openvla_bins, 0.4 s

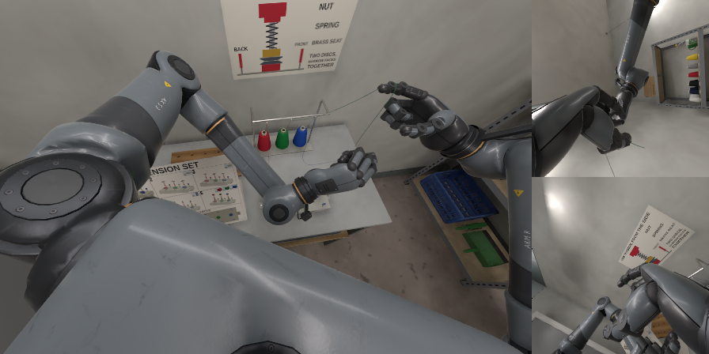R 226 -117 317, -96 7 -26, -19 -87 46, 50, tips 17 1 124, 28 92 125, 6 44 75, -13 40 67. L 216 -50 413, 62 -69 38, -56 -5 83, 14, tips 17 -25 124, 25 -67 125, 6 -44 75, -13 -40 66. Base. Head 22 62. Camera 741, 0 -47 -88

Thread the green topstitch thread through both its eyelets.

128 128 128 128 128 128 133 128 128 128 128 128 128 128 128 128 128 128 128 115 120 128 125 140 135 36 128 128 128 128 128 128 128 128 128 128 128 128 128 128 128 128 128
